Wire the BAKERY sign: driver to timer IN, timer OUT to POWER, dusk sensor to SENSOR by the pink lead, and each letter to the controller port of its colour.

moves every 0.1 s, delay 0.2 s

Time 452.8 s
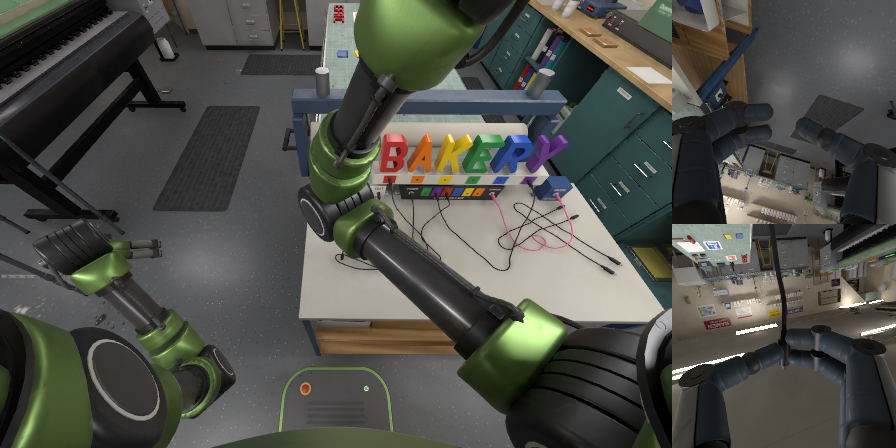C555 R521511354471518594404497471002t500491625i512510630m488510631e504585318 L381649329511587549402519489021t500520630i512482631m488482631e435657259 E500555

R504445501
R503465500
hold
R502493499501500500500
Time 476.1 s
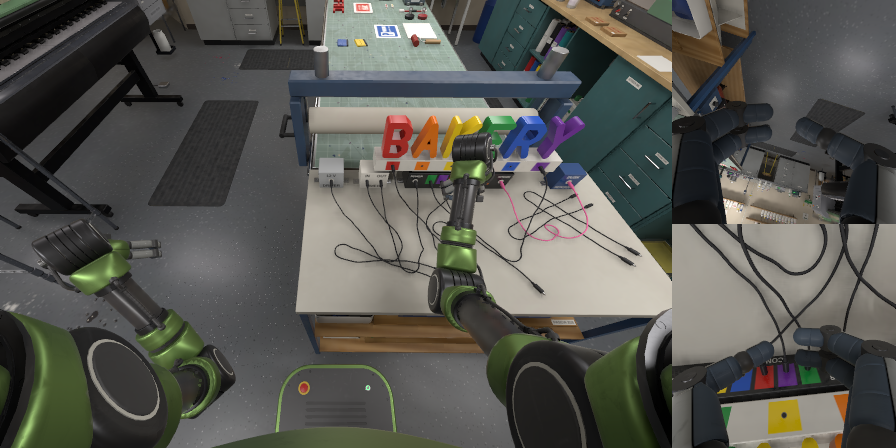C555 R600657384493597521400493497018t500482630i512517630m488517630e570641300 L381649329511587549402519489021t500520630i512482631m488482631e434657259 E500555

R539485421512507504500
R538486420511507504500
R536487420511507504500
R533489422511507504500
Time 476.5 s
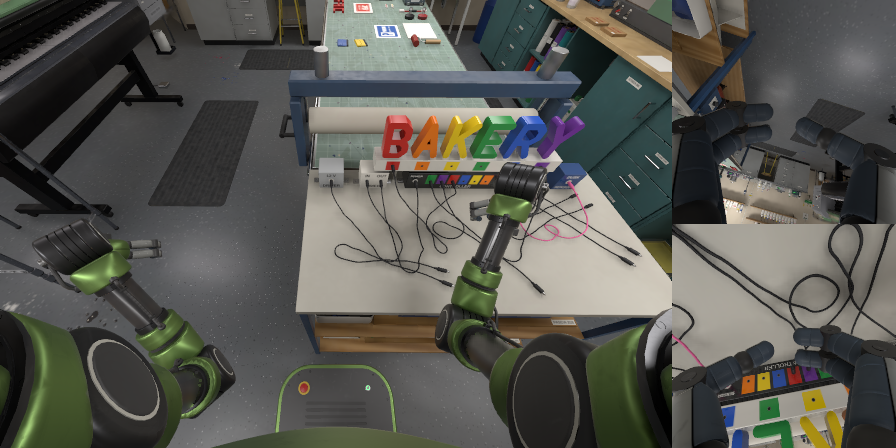C555 R612653360490593535401488504018t500482630i512517630m488517630e574651282 L381649329511587549402519489021t500520630i512482631m488482631e434657259 E500555

R526492432510505504500
R519494445507504503500
R510496465
hold
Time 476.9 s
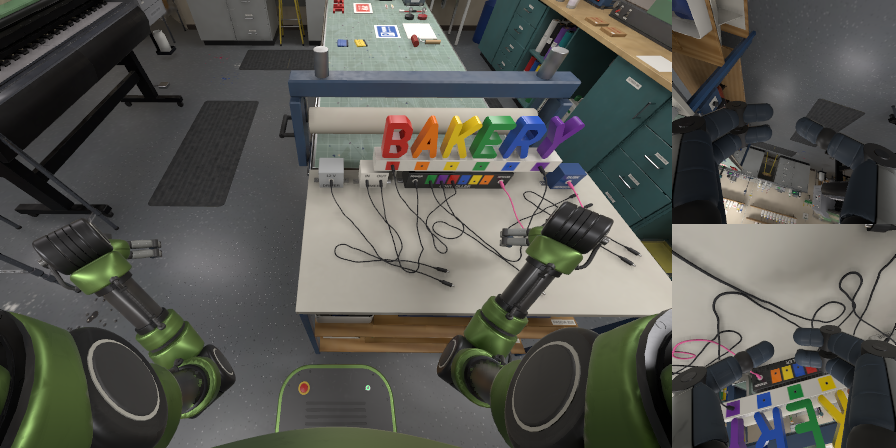C555 R623649338488588546402482509018t500482630i512517630m488517630e574656265 L381649330511587549402519489021t500520630i512482631m488482631e434657259 E500555

hold
hold
hold
hold
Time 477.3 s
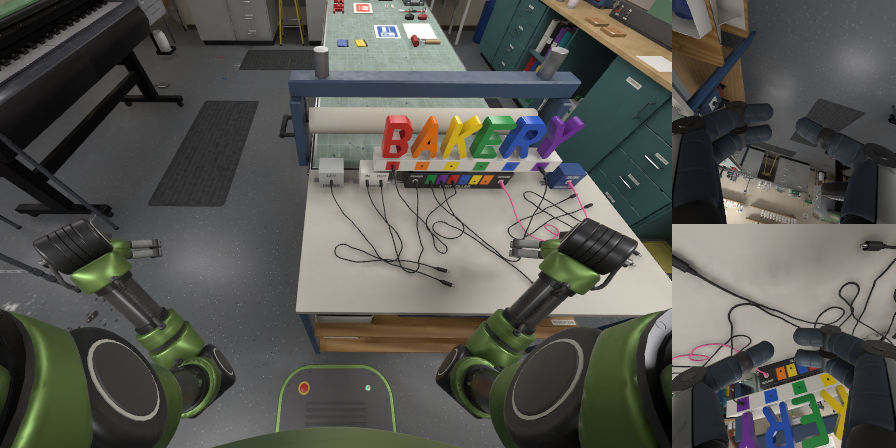C555 R624649332488587548402481510018t500482630i512517630m488517630e573657261 L381649330511587549402519489021t500520630i512482631m488482631e434657260 E500555

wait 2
R500495499e499495499 L500495499e500495500
R500487499e499487499 L500487499e500487500
R500476499501500500500e500478500 L500476499e499478501
R500469499e502473502 L500468499e498472503
R500465499e503471503 L500465499e496470504
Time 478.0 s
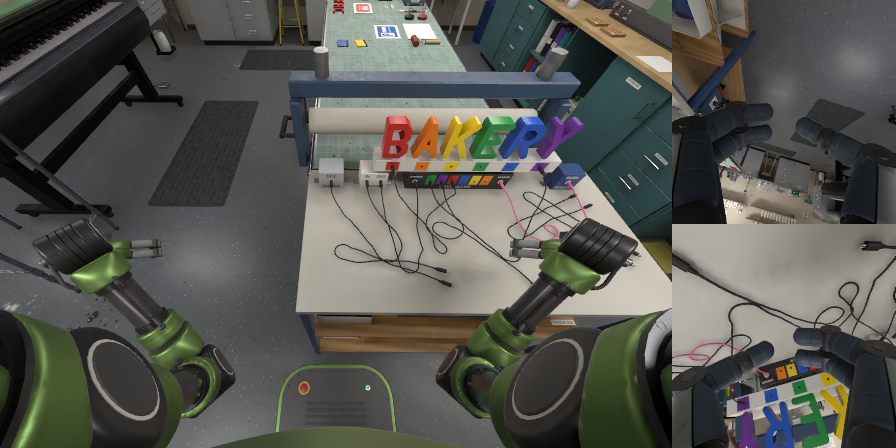C555 R624649331488587548402481510018t500482630i512517630m488517630e573657260 L381649330511587548402519489021t500520630i512482631m488482631e434657259 E500555

R500467499e502471503 L500467499e497471503
R500471499e500472500 L500472499e500472500
R500480499e497475497 L500480499e503475496
hold
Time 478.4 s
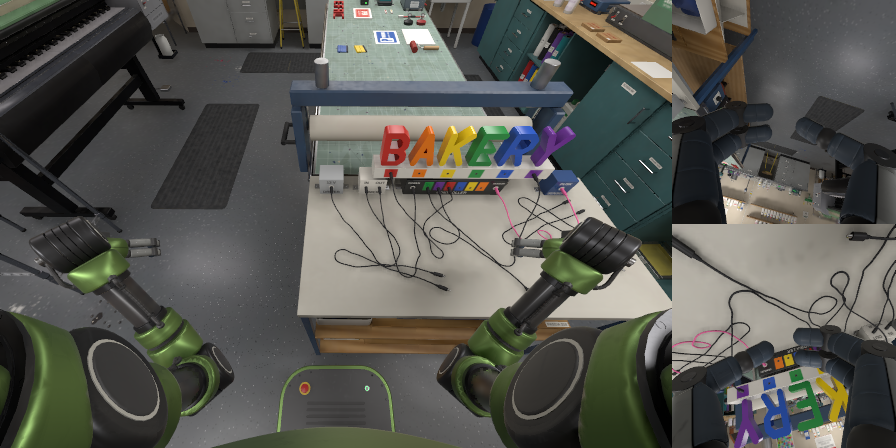C555 R624647331488586549402481510018t500482630i512517630m488517630e574657261 L381647330511587549402519489021t500520630i512482631m488482631e433657260 E500555

hold
hold
hold
hold
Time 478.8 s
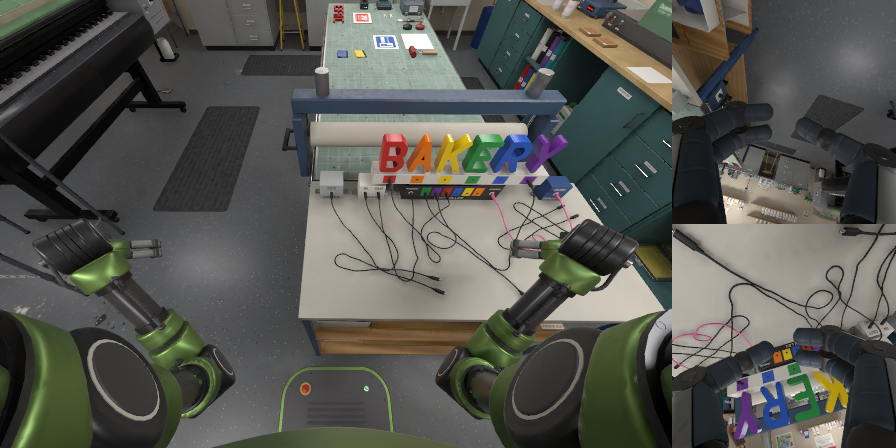C555 R624649331488587549402481510018t500482630i512517630m488517630e573657260 L381649330511587549402519489021t500520630i512482631m488482631e434657259 E500555

B500497500
B500492500
B500485500
B500479500
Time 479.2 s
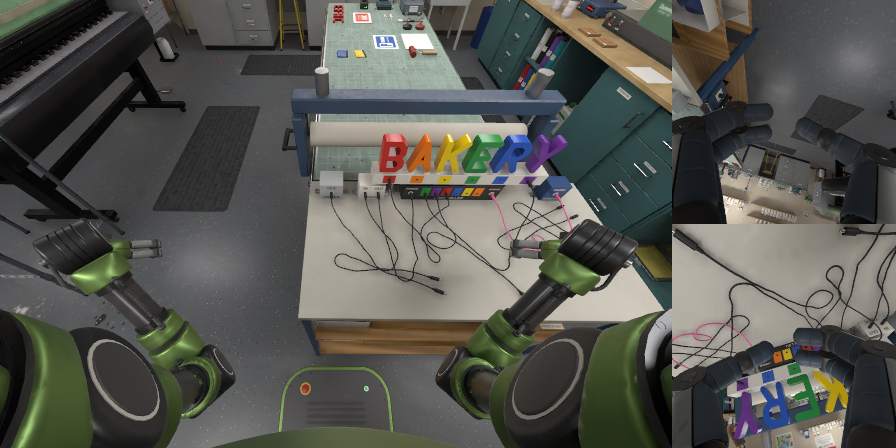C555 R625648331488587549402481510018t500482630i512517630m488517630e573657260 L382649330511587549402519489021t500520630i512482631m488482631e435657259 E500555

L503498499 B500472500
B500467500
R502500499 B500461500
B500456500
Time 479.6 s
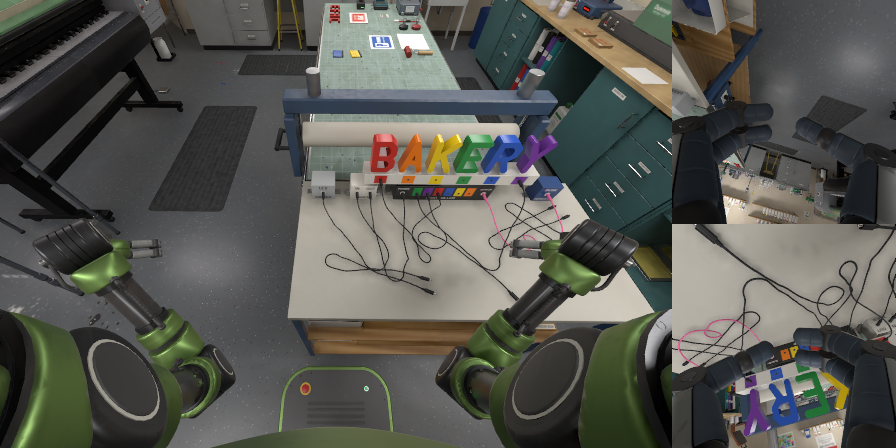C555 R625648331488587549402481510018t500482630i512517630m488517630e572657260 L382649330511587549402519489021t500520630i512482631m488482631e433657259 E500555

B500451500
B500447501
B500442501
B500438500
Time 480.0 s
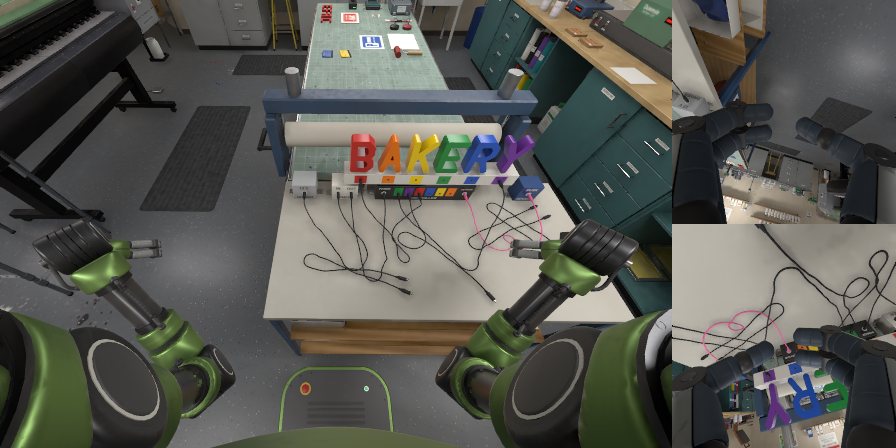C555 R625648331488587549402481510018t500482630i512517630m488517630e573657260 L381649330511587549402519489021t500520630i512482631m488482631e435657259 E500555

B501435500
B501432500
B500429500
B500427500
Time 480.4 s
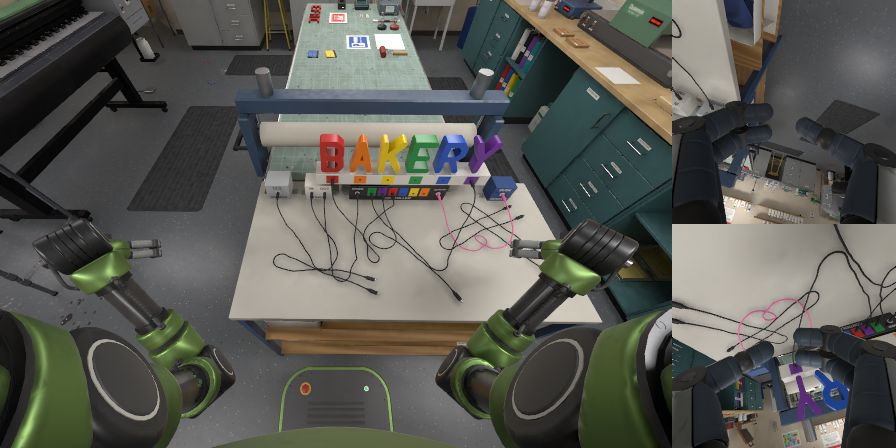C555 R625648331488586549402481510018t500482630i512517630m488517630e573657260 L381649330511587549402519489021t500520630i512482631m488482631e435657259 E500555

B500425500
B500424500
B500423500
B501423501
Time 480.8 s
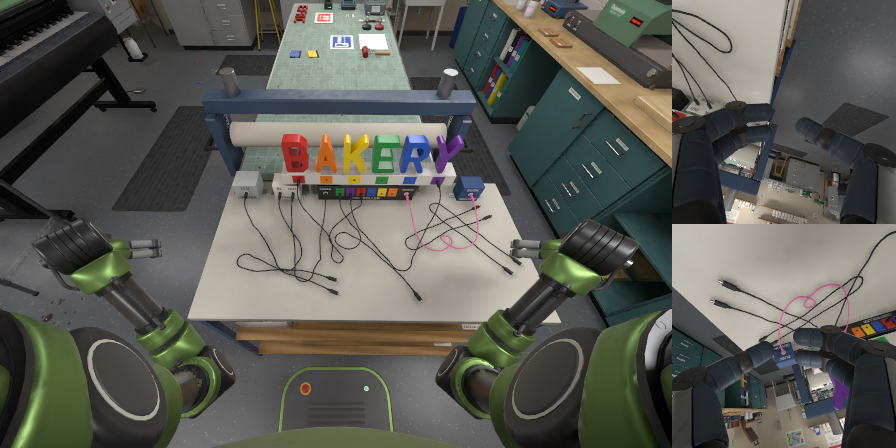C555 R625648331488586549402481510018t500482630i512517630m488517630e569657260 L381649329511587549402519489021t500520630i512482631m488482631e430657259 E500555

B500424501
B500425500
B500427500
B500428500
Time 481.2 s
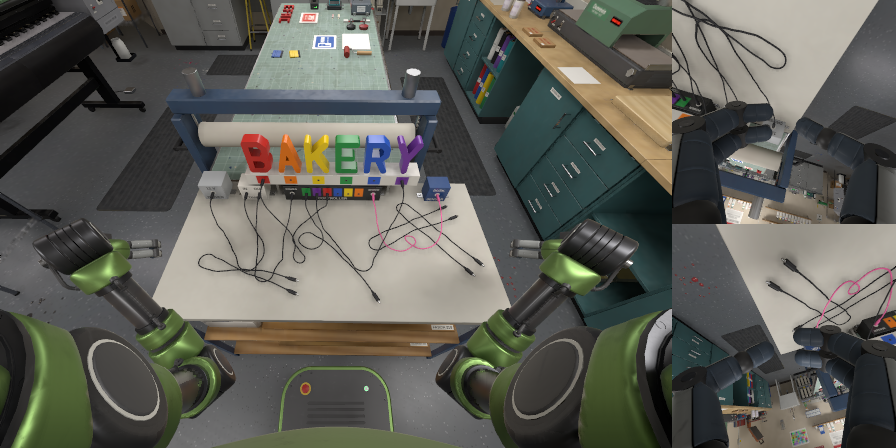C555 R624649331488587549402481510018t500482630i512517630m488517630e569657260 L381649329511587548402519489021t500520630i512482631m488482631e430657259 E500555

B500431500
B500434500
B501437500
B500441500
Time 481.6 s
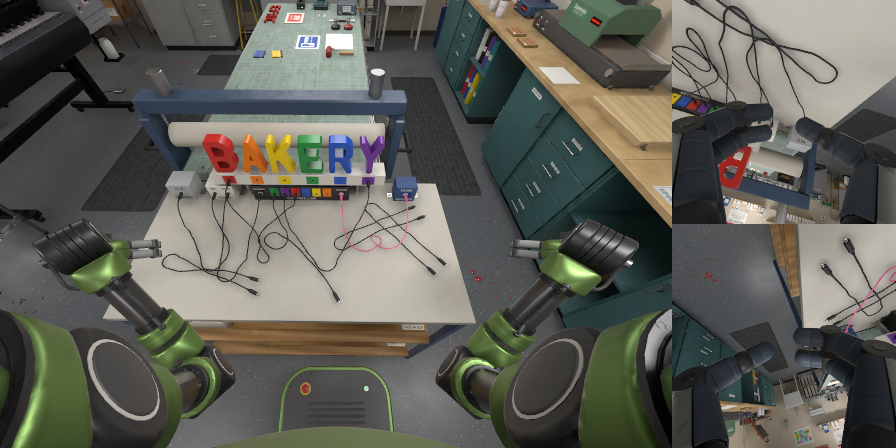C555 R624649331488586549402481510018t500482630i512517630m488517630e569657260 L381649330511587549402519489021t500520630i512482631m488482631e430657259 E500555

B500445500
B500450501
B501455501
B500460500
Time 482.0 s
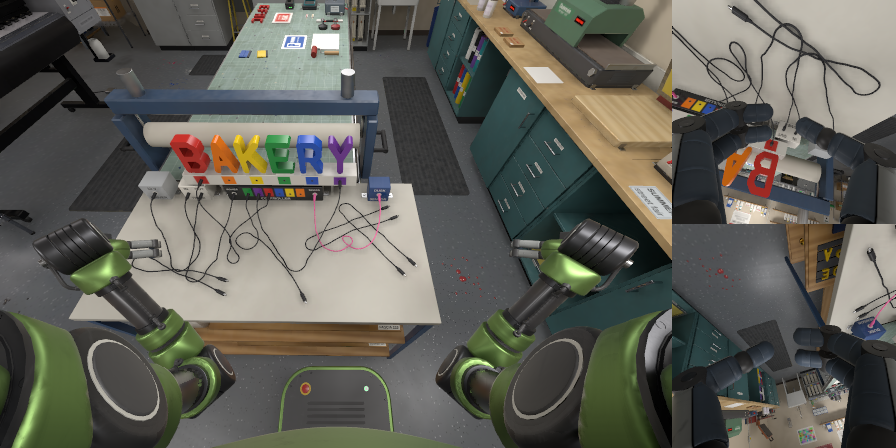C555 R624649331488586549402481510018t500482630i512517630m488517630e570657260 L381649329511587549402519489021t500520630i512482631m488482631e431657259 E500555

B500465500
B500471500
B500478500
B500484500
